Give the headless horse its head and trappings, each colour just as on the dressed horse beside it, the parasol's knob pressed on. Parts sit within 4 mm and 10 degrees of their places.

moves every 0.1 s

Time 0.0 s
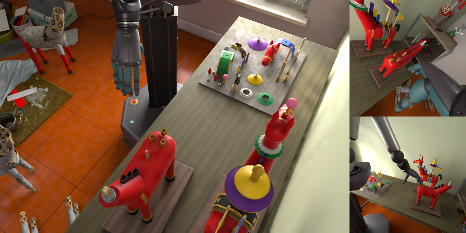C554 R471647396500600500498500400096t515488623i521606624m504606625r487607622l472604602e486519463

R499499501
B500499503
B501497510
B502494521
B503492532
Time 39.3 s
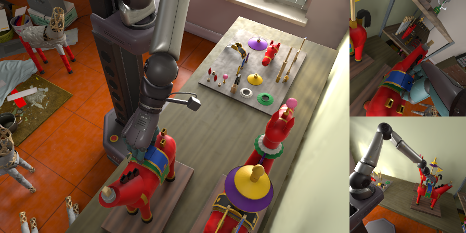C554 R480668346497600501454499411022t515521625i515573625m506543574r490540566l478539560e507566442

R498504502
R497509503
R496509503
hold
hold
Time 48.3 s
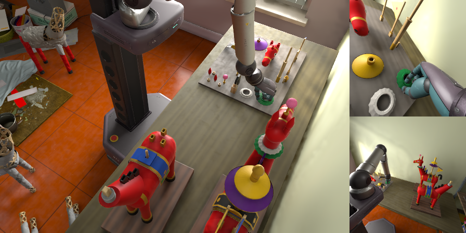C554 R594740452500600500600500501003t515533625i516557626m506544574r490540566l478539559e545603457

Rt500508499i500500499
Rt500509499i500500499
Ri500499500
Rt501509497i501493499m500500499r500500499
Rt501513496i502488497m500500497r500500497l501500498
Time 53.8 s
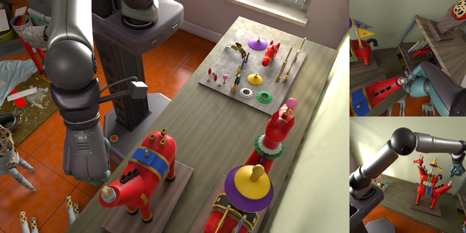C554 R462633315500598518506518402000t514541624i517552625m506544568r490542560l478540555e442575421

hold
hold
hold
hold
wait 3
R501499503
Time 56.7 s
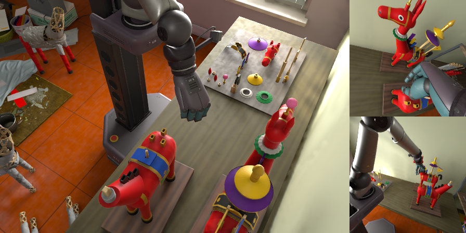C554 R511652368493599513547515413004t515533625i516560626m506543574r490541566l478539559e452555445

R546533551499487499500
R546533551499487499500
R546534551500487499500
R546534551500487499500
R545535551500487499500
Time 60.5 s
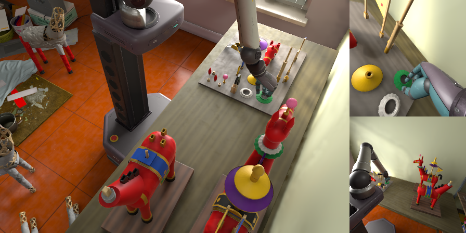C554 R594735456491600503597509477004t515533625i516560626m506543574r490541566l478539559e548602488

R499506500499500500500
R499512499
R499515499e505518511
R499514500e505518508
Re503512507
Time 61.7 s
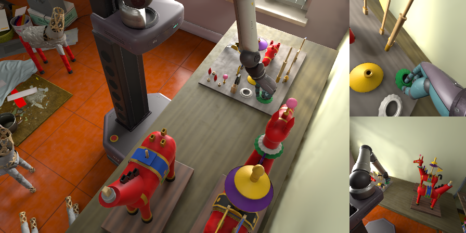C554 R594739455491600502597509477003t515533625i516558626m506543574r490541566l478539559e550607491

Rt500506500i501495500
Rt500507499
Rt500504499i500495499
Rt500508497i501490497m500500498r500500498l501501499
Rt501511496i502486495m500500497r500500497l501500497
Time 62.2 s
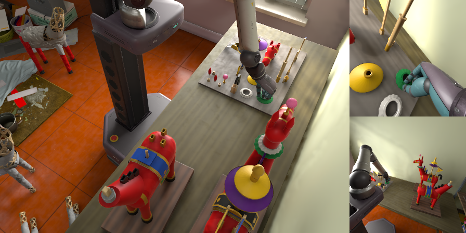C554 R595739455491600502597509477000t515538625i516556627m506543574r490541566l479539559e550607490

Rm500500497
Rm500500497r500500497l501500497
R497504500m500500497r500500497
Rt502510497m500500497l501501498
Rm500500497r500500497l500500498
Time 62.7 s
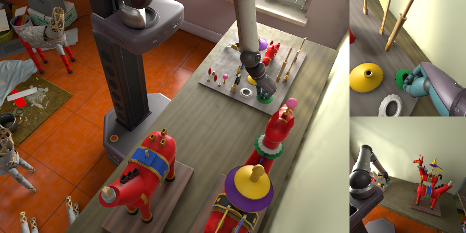C554 R594739455491600502597509477000t515539624i516554626m507543568r490540561l479540555e550607490

hold
Rm500500497r500501497l500500498
hold
R497500500t502509497i502489496m500500497r500501498l500501498
R497495500t502508498i502490497m500501498r500501498
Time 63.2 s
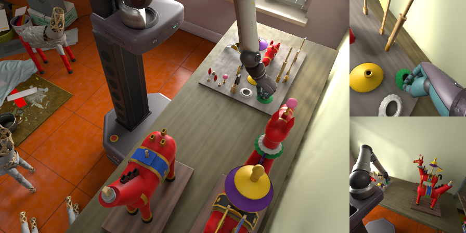C554 R594739455491600502597509477000t515539624i516554626m507544564r490541557l479540552e550607490

R497490500i502491497l500501499
R498486500t501507498r499501500l500501500
R499484500m500500501l500501501
R499485500i500493498
R499489500r500500501
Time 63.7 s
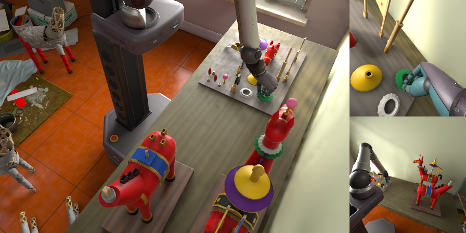C554 R594734455491600502597509477000t515539625i516554626m507544565r490542557l478541552e548602489

Rm500500501
hold
Rl501499501
hold
hold
R496486497500502499500
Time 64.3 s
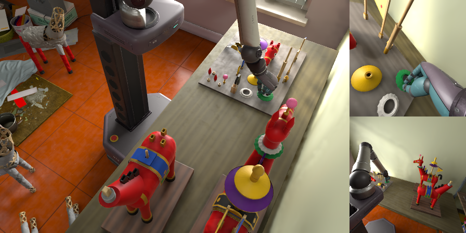C554 R594734455491600502597509477000t515539625i516554626m507544565r490542558l479540553e548601489

R492472492500504499500
R484456483500508499500
R475449475500513500500
R468447467500518500500
R463448462500521500500
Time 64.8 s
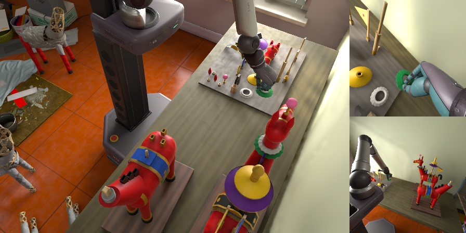C554 R586717447492600503592508463000t515539625i516554626m507544565r490542558l479540553e541587486

R460450459500523500500
R458452457500523500500
R456455456500523500500
R455456455499523500500
R455458454499522500500
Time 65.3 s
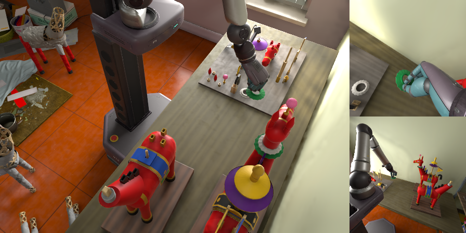C554 R570698430494600505576508436000t515539625i516554626m507544565r490542558l479540553e527569479

R455459454499522500500
R455460453500521500500
R454460453500520500500
R454461453500519500500
R453461453499518500500
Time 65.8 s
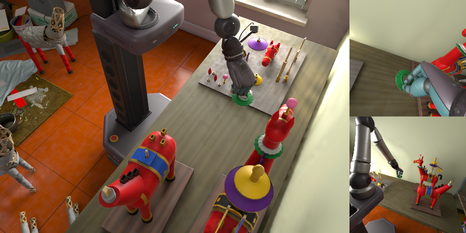C554 R555684413496600506557507418000t515539625i516554626m507544565r490542558l479540553e509557470

R453462453499517500500e448480478
R453463452499517499500e448483480
R453463451499516499500e451486483
R453463451499515500500e456490489
R452464451500514500500e462492492
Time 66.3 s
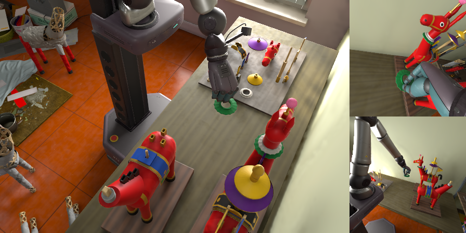C554 R535668392498600506535506407000t515539625i516554626m507544565r490542558l479540553e489550463

R452464451500513500500e467494494
R452465451500512500500
R452466451499511500500
R452467451499510500500
R452467451499509500500
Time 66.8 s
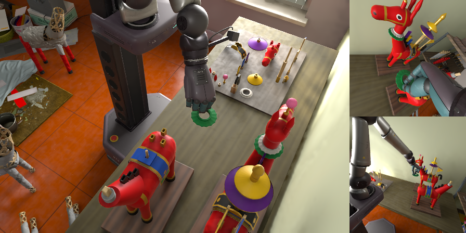C554 R518656375498600506521506402000t515539625i516554626m507544565r490542558l479540553e478549460

R451467451499508500500
R451468451499507500500
R451469451499506499500
R451470450499506499500
R450471450499505500500
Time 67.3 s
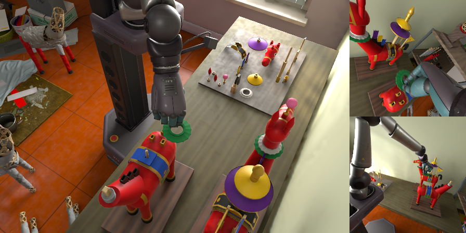C554 R497642353500600505511505401000t515539625i516554626m507544565r490542558l479540553e472549455

R450472450499504500500
R450473450499504500500
R450475449
R449477448499503500500
R449481448499503500500
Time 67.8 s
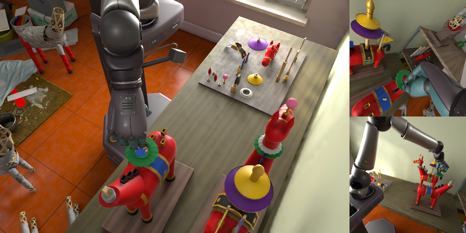C554 R478632332500600504506504400000t515539625i516554626m507544565r490542558l479540553e467554443

R449488449t499506498m500500501r500500501
R451496451499502500500
R461509461e480526464
R473518473t501506498i501493497
R485517487i501494498
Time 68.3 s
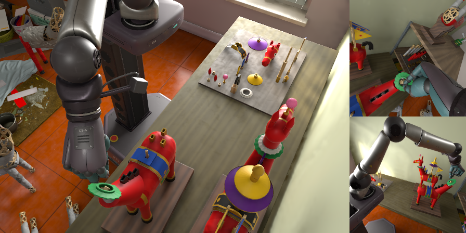C554 R462634315500600504504504400000t514541624i517552625m507544566r490542559l479540553e460563429

R493510495
hold
hold
hold
Rt501504499i501496498
Rm500500501l500500501
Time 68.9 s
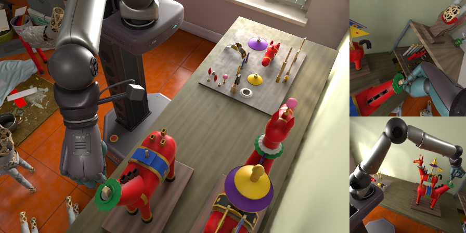C554 R461636314500600504504504400000t515541624i517552625m507544566r490542559l479540553e459565427

Rt501503499i501496499r500499501
R501498504
Rm500499501
hold
Rm500500501
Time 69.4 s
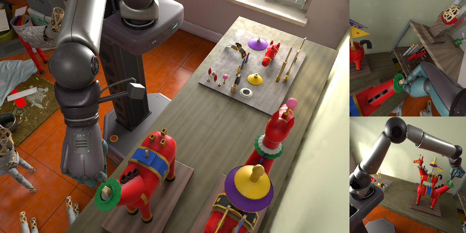C554 R461636315500600503504503400000t515540624i517552626m507544568r490541560l478540554e459565427

hold
hold
R500500501500504500500t500502499i500498499r500500501l501500501
R500501500500508500500t500493500i499508501m500500502r500500502
R500501499499511500500t500481501i498521501m500499505l501498503
R501501499499512500500t500477500i498524500m500500505r500500502l500498503
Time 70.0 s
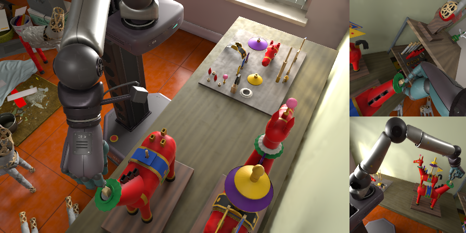C554 R461636315500600503496503400010t515529625i516564627m507543572r490541562l479539556e461565427

R501501499499513500500i499519499m500499503r500500502l500499503
R501501499499513500500m500500502r500500502
R500501499499513500500r500500502
R500501499499513500500i500500499r500500502l500500501
R500501499499513500500i500499500
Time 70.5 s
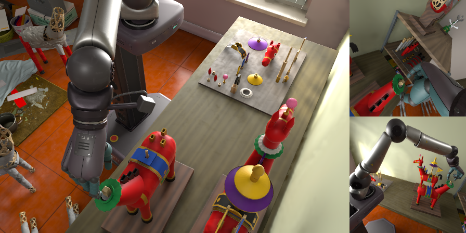C554 R461637314501600502479502402030t514516624i515577625m507543574r490541565l478539559e467565426

R501501498499514500500r500499501
R500501498499514501500
R501501498499513501500
R501501499499513501500
R500501499500513500500
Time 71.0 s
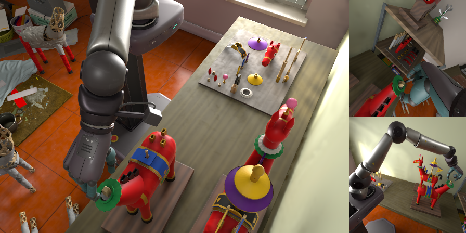C554 R462638312501600501461501408030t514516624i515577625m507543574r490540566l478539559e473566425

R500502499500513500500
R500502499499513500500
R500501499499513500500
R501502499499513500500
R501506499499512500500
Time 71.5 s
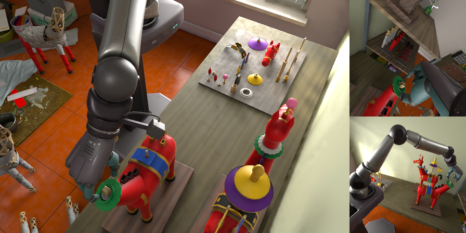C554 R462639311501600500445501416030t514516624i515577625m507543574r490540566l478539559e478569423

R501511499499510501500
R500516500500507501500
R500519501500505500500
R499516501500509500500
R499511502500515500500
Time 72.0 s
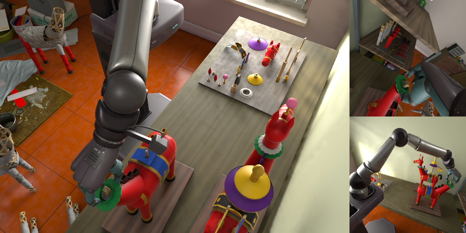C554 R462645311501600500436500423030t514516624i515577625m507543574r490540566l478539559e482572420

R500506501500520500500
R500504502500523500500
R500503501500523500500
R500503501500524500500
R500503502500524501500
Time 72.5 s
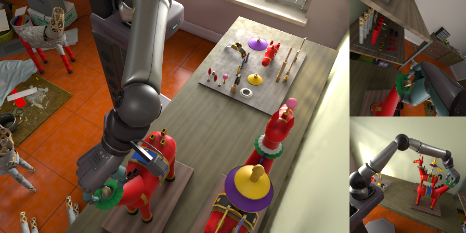C554 R462647311501600500415501447030t514516624i515577625m507543574r490540566l478539559e488579416

R500503502500524501500
R500503502500524500500
R500503501500523500500
R500502501500517500500
hold
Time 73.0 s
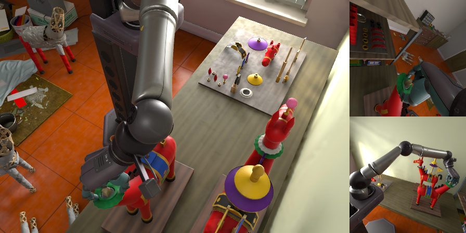C554 R462648311500600499404500472030t514516624i515578626m507543574r490540566l478539559e490588410

hold
hold
hold
R500499502500492500500
R500499502500485500500
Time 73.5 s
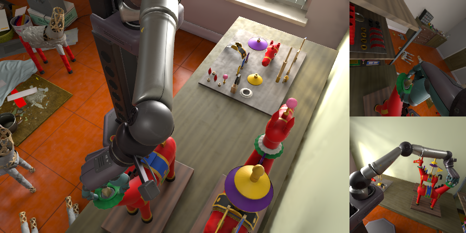C554 R462649311500600500404500472030t514516624i515578626m507543574r490540566l478539559e490589409

R500499502500479500500
R500499502500477500500
R500499501500476500500
R500499501499476500500
R499499501499476500500
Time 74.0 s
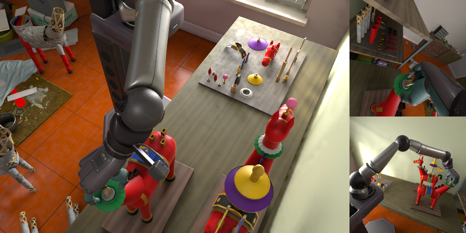C554 R462649311500600500417500444030t514516624i515577626m507543574r490540566l478539559e489580415

R499499502499476500500
R499499502500476500500
R500499502500477500500
R500499501500483500500
hold
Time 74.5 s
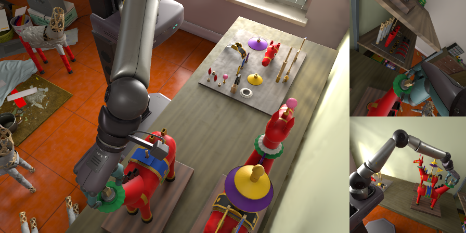C554 R462649311500600500438500422030t514516624i515577626m507543574r490540566l478539559e484573419

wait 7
R499500501
hold
hold
R500487502i500501500
R500474502
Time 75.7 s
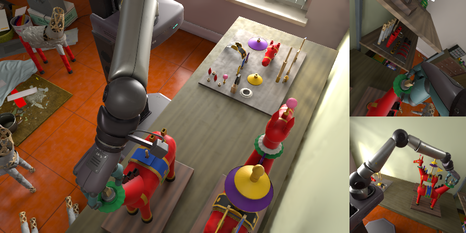C554 R462649311500600500439500421030t514516624i515577626m507543574r490540566l478539559e483573420

R502459504
R506455508500498499500
R520459522500493499500
R535469538500487500500
R547483553500481500500
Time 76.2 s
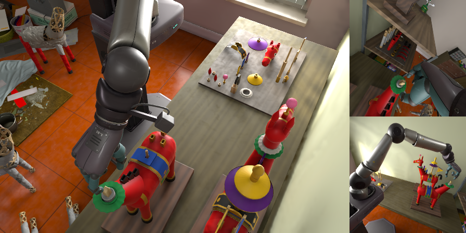C554 R467634316501600500444500417030t514516624i515578626m507543574r490540566l478539559e482566428

R552494561500476500500e496461558
R552504565500474500500e490465558
R551509566500472500500
R550513567500472500500
R549516567500471500500
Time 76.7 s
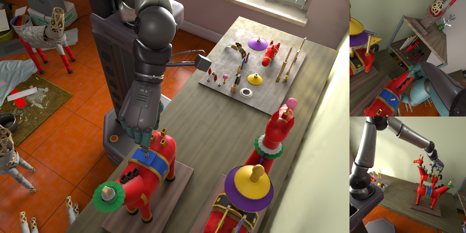C554 R485634337500600500471500404030t514516624i515578626m507543574r490540566l478539559e480552450

R547518567501472500500
R546519568501472500500
R545520568501472499500
R544521568500471499500
R543522568500471499500
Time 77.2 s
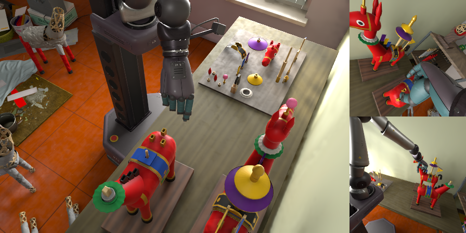C554 R506642367500600500514500401030t514516624i515578626m507543574r490540566l478539559e474547466

R541522569500472500500
R540523569501472500500
R540524569501472500500
R539525569501472500500
R538526569500472499500
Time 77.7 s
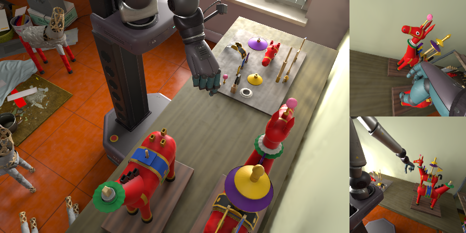C554 R522652394500600500551500414030t514516624i515578626m507543574r490540566l478539559e470546475

R537526570500472499500
R536526570500472499500
R536527570501472500500
R535527570501472500500
R534528571501471500500
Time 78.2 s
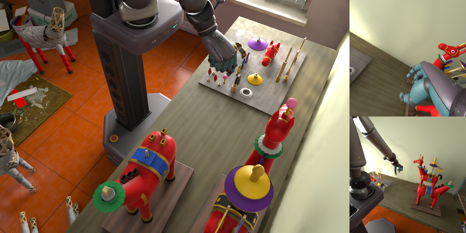C554 R537662421500600500579500439030t514516624i515578626m507543574r490540566l478539559e469546475

R533528571500471500500
R533528571500471499500
R533528572501472499500
R532529573501472499500e530518445
R530530572501472499500e541522447
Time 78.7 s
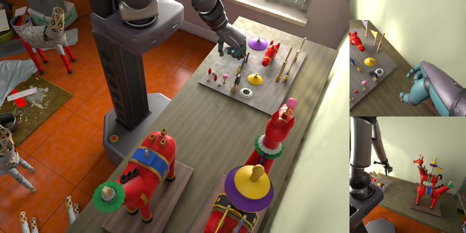C554 R550674449500600500597501474030t514516624i515578626m507543574r490540566l478539559e474549458

R529531572501471499500e551527451
R527532572500471499500e559531459
R526533573500472500500e565535468
R524533573500472500500e568538478
R523534572501472500500
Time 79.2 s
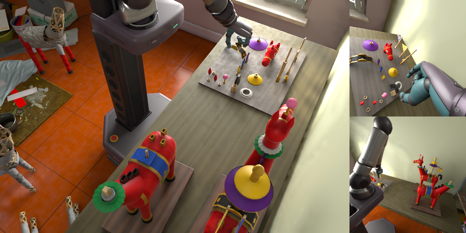C554 R561687478499600500599501513030t514516624i515578626m507543574r490540566l478539559e497561442

R522535572501472500500
R520537572500472499500
R519538572500472499500
R517540570500472499500
R516542568500472500500
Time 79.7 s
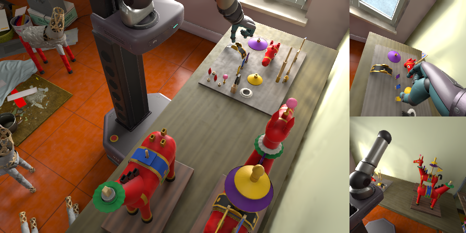C554 R570700504499600500589501546030t514516624i515578626m507543574r490540566l478539559e524578445

R514546564500474500500
R511548558501477500500
R507546544501484499500
R504540529501490499500e528547510
R501527516e517533504
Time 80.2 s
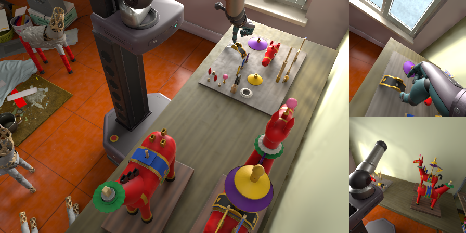C554 R575720527499600500569501572030t514516624i515578626m507543574r490540566l478539559e542597455

Re508518501
hold
hold
hold
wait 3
R499499498
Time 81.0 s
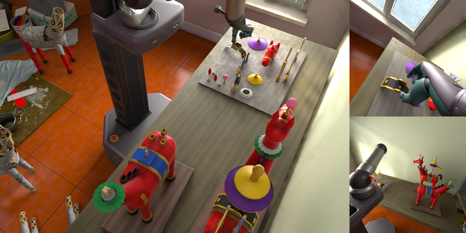C554 R575724529499600501568500573030t514516624i515578626m507543574r490540566l478539559e544602455

hold
hold
hold
hold
R499506500499500500500t501498501i500502500
R499513500
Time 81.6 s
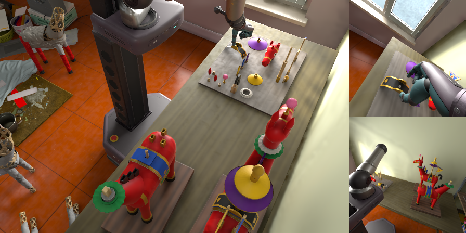C554 R575724529499600500568500573032t515515624i515579626m507543574r490540566l478539559e544602455

R499517500499499500500
R499516500t500499500
R499510500
hold
hold
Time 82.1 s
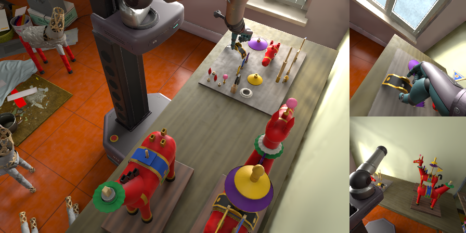C554 R575729529499600500567501574034t515513625i515580625m507543574r490540566l478539559e546607455

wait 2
Rt500505500i500495500
hold
Rt500505500i500495500
Rt500505500i500495500
Rt500504500i500495500
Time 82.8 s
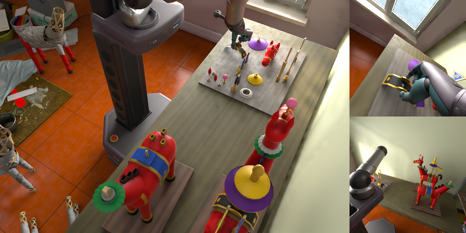C554 R575729529499600500567501574025t515519625i515574626m507543574r490540566l478539559e546607455

Rt500504500i500495500
Rt500501500i500498500
Rt500502499i500498499m500500498r500500499l501501499
Rr500500498
Rt500504499i500496499m500500498l500501498
Rm500500498l500500499
hold
Rr500501499
hold
R499497500
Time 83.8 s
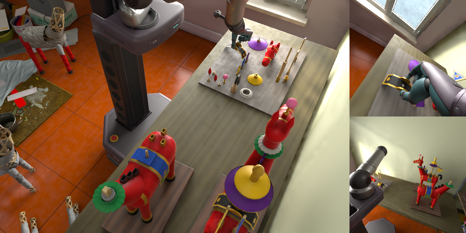C554 R575729529499600500567501574022t515521624i515571625m507543571r490541563l479539558e546607455

R499486499e496489499
R499472498
R498455496
R498443494500499499500
R497434488
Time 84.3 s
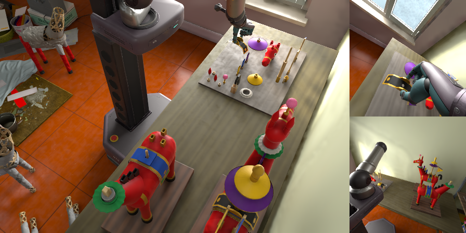C554 R575718528500600500567500574022t515521624i515571625m507543571r490541563l479539558e541596456

R496430482500498500500
R495430474
R493432467500497501500
R491436460
R489440454500497500500
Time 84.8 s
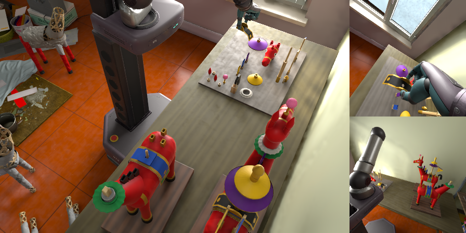C554 R574691518500600500565500576022t515521624i515571625m507543571r490541563l479539558e521570455

R487445450e437461489
R485449445499497500500e437467490
R484454442e439472493
R482458439500497501500e442478494
R480463436500497501500
